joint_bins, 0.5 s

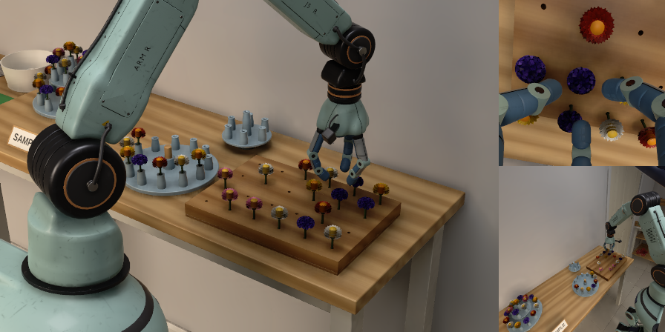R joints 23 22 103 4 48 -100, 433 -191 959, -1 0 -100, 26 96 -1, 40, tips 0 -28 147, 24 14 147, -24 13 147. Torso joints 268. Base. Camera -748 -852 1713, 70 52 -48, 59 -81 -1

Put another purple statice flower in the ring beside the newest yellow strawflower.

128 137 132 129 115 127 72 128 128 128 128 128 128 128 128 128 128 128 128 128
